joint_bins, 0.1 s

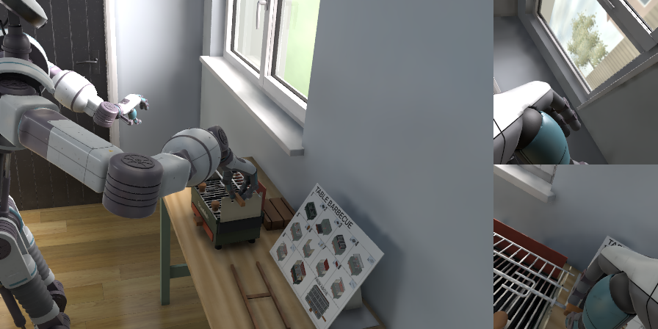R joints 88 66 -92 118 50 -57 66, 647 -262 248, 2 12 -99, 100 0 2, 10, tips 21 42 152, 29 72 155, 6 72 154. L joints 4 84 -33 124 -23 -86 116, 525 605 222, 50 53 -69, -48 -50 -73, 52, tips 21 -22 153, 30 -94 155, 6 -94 155. Torso joints 560. Base. Camera 43 -1601 1053, 38 82 -43, 92 -39 7

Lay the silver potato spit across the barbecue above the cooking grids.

127 128 128 129 125 130 129 0 128 128 128 128 128 128 128 128 128 128 128 128 128 128 128 128 111 128 128 128 128 128 128 128 128 128 128 128 128 128
